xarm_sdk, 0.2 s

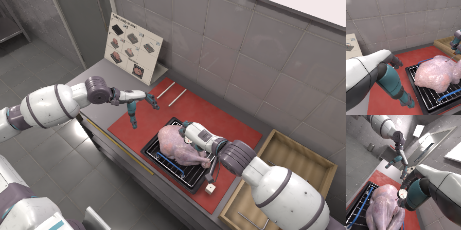R 585 165 243, 19 36 -91, 13 91 39, 30, tips 22 31 153, 30 83 154, 6 80 154. L 579 405 191, -1 -44 -90, -100 3 0, 118, tips 21 11 152, 30 -127 154, 6 -128 154. Base. Camera 240 -23 986, 44 35 -83, 63 -78 1
right.set_servo_cartesian([585.3, 164.9, 243.4, 157.0, 7.1, 168.9])
right.set_gripper_position(217)
right.move_thumb(21.6, 31.0, 153.2)
right.move_index(30.4, 83.4, 154.4)
right.move_middle(5.6, 80.3, 154.3)
left.set_servo_cartesian([579.4, 404.8, 190.6, 179.9, -25.9, -91.5])
left.set_gripper_position(846)
left.move_thumb(21.3, 11.4, 152.3)
left.move_index(29.8, -127.4, 154.3)
left.move_middle(5.6, -127.5, 154.3)
base.move(0.0, 0.0, 0.0)

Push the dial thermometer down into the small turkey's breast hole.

right.set_servo_cartesian([586.1, 166.9, 238.5, 156.9, 7.1, 168.9])
right.set_gripper_position(113)
right.move_thumb(23.3, 48.8, 149.2)
right.move_index(29.8, 70.6, 150.7)
right.move_middle(6.3, 75.5, 152.4)
left.set_servo_cartesian([579.4, 404.9, 190.6, 179.9, -25.9, -91.5])
left.set_gripper_position(845)
left.move_thumb(21.4, 12.3, 152.6)
left.move_index(29.9, -128.2, 154.2)
left.move_middle(6.3, -127.5, 154.3)
base.move(-0.1, 0.1, 0.0)
